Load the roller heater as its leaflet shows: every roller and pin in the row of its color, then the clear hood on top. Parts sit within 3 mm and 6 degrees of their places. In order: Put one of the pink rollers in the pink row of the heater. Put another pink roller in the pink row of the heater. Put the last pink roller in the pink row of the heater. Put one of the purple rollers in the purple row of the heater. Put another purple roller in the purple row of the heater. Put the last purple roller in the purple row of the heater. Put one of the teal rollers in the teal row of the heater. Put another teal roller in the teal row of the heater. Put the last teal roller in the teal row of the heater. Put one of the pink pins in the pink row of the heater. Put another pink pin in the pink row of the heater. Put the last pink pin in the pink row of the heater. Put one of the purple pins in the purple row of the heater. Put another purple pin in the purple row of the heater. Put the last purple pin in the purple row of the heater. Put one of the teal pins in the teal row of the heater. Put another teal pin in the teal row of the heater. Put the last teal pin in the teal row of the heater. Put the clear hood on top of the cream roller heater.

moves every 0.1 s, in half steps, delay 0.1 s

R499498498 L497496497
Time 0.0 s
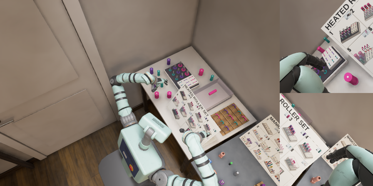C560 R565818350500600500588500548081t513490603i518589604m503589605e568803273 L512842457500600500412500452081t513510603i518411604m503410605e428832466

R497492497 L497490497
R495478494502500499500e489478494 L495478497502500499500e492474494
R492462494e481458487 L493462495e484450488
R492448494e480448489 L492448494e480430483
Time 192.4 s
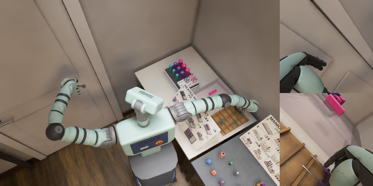C560 R656899439498600502452497588029t513511605i513568605m506537563e610816411 L372800438500600500532500405081t513510603i518411604m503410605e373751342

hold
Rt500503500i500497500
Rt500505500i500495500
Ri500495500
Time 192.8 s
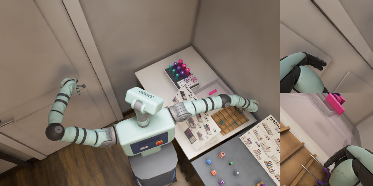C560 R656898439499600502452498588026t513513605i513566606m506537563e610816411 L372800438500600500532500405081t513510603i518411604m503410605e373751342

Rt500505500i500494500
Rt500504500i500494500
Rt500504500i500494500
Rt500502499i500497499
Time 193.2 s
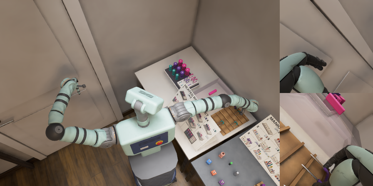C560 R656899439499600502452498588020t513516605i512561606m506537563e610816411 L372800438500600500532500405081t513510603i518411604m503410605e373751342

Rt500504499i501496499m500500498
Rm500500497
Rt500506499i500495499
Ri500495499m500500497
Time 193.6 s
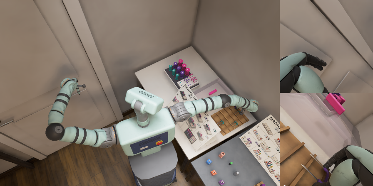C560 R656899439499600502452498588020t513516604i513560605m506537560e610816411 L372800438500600500532500405081t513510603i518411604m503410605e373751342

hold
hold
R502490499505500490500
R506484501510500479500
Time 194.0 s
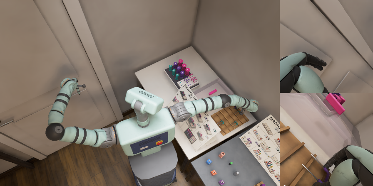C560 R656898439502600504452498588019t513517604i512560605m506537558e610814411 L372800438500600500532500405081t513510603i518411604m503410605e373751342

R504480502512500478500
R504480502510500479500
R507484503512500478500
R506488501512500478500
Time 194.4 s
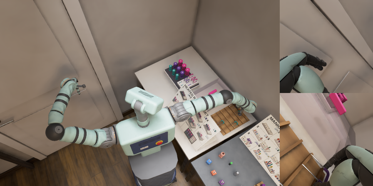C560 R658895440519597513452498588019t513517604i512560605m506537558e611804412 L372800438500600500532500405081t513510603i518411604m503410605e373751342

R504490500512500478500
R503492501512500478500
R499496498512500478500
R492500495510500479500
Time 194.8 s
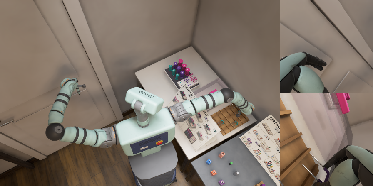C560 R659894441534591521452498588019t513517604i512560605m506537558e610799412 L372800438500600500532500405081t513510603i518411604m503410605e373751342

R491500494511500476500
R490502492510500479500
R487500491507500489500
R482496490
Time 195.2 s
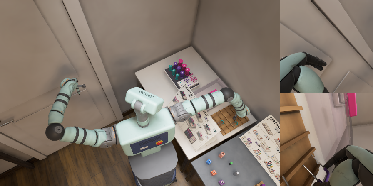C560 R658895440547584527452498588019t513517604i512560605m506537558e610797411 L372800438500600500532500405081t513510603i518411604m503410605e373751342

R482486490
R482478490
R481476488
R480478487
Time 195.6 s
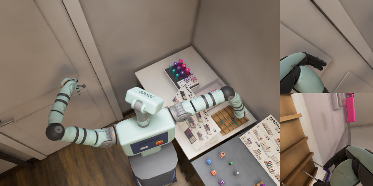C560 R654892438547584527452498588018t512518604i512559605m506537558e610792411 L372800438500600500532500405081t513510603i518411604m503410605e373751342

R477482486m500500499
R477486486i500498500
R500496500500500500500t500499501i500501501m500500505
R509502504t500502501i500498501
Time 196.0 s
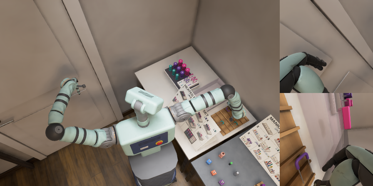C560 R651890436547584527452498588012t513521604i513556605m506537558e609789411 L372800438500600500532500405081t513510603i518411604m503410605e373751342

Ri500497501
Rt500504500i500495500
Rt500505500i501494500
Ri501494500
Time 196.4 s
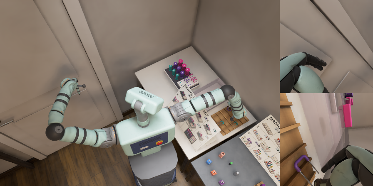C560 R652890436547584527452498588007t513525604i513551606m506537563e609790411 L372800438500600500532500405081t513510603i518411604m503410605e373751342

Rt500504500i501494500
Rt500504500i501494500
Rt500504500i501494499
Rt500501500i500497500
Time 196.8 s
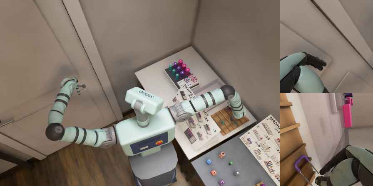C560 R651890436547584527452498588000t513529604i514545606m506537563e609790411 L372800438500600500532500405081t513510603i518411604m503410605e373751342

R499492498500500507500t499494500i498510499
R502486499498498515500t499488500i498517500
R503484498498498520500t500484500i499521500
R503484498499498522500t500486500i499517500
